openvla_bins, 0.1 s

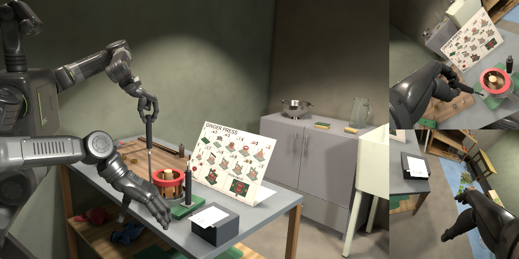R -130 228 799, -1 96 28, 100 2 -4, 96, tips 15 -12 123, 21 106 124, 4 106 125, -13 107 122, -28 104 102. L -179 -40 1230, 0 95 31, -78 19 -60, 14, tips 15 -30 124, 24 -59 125, 6 -60 125, -10 -43 56, -22 -42 51. Base. Camera 1434, 1 -96 -28

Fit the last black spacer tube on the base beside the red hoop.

128 128 128 128 128 128 255 128 128 128 128 128 128 128 128 128 128 128 128 128 128 128 128 130 128 128 128 128 1 128 128 128 128 128 128 128 128 128 128 128 128 128 128 128 128 128 128
